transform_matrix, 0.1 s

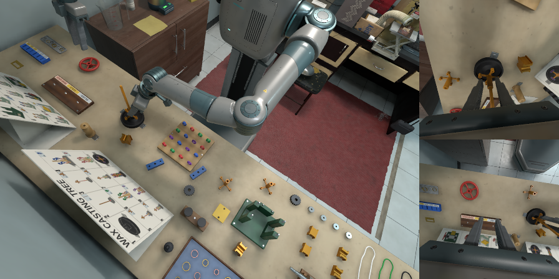R 574 -511 1072, 18 0 -98, 0 100 0, 35. L 617 -218 926, 21 -45 -87, 91 42 0, 35. Base. Camera 906 287 1696, -44 -18 -88, -58 81 12
right matrix: -0.984 0.001 0.180 0.574 0.001 1.000 0.000 -0.511 -0.180 0.001 -0.984 1.072; gripper: 0.035
left matrix: -0.366 0.906 0.212 0.617 0.788 0.423 -0.448 -0.218 -0.496 0.003 -0.868 0.926; gripper: 0.035
base: 0.000 0.000 0.000

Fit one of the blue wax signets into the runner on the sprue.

right matrix: -0.984 0.001 0.179 0.577 0.001 1.000 0.001 -0.444 -0.179 0.001 -0.984 1.059
left matrix: -0.387 0.896 0.217 0.604 0.780 0.444 -0.442 -0.175 -0.492 -0.002 -0.870 0.956
